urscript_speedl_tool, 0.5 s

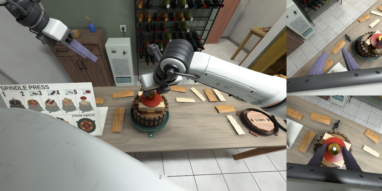R 38 354 315, -14 90 41, 95 0 32, 56. L -236 227 412, 29 85 44, 84 -1 -55, 54. Base. Camera 577, 0 76 64, 100 0 0

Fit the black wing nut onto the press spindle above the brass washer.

speedl(in_tool([-0.026, 0.045, -0.115, -0.09, 0.00, 0.14]), a=5) # right
rq_move(143) # right
speedl(in_tool([0.026, 0.062, 0.124, 0.03, -0.26, -0.38]), a=5) # left
rq_move(156) # left
set_base([0.000, 0.000, 0.000])
